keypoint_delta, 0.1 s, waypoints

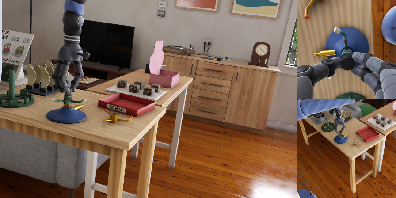R -281 308 1157, 0 100 0, -49 -1 -87, 21, tips 0 -22 176, 15 22 177, -15 21 177. Base. Camera 431, 3 26 96, 99 -12 0

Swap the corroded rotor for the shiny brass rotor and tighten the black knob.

R499500499479499493523499510t500509497i500491497m500494498 B500500500
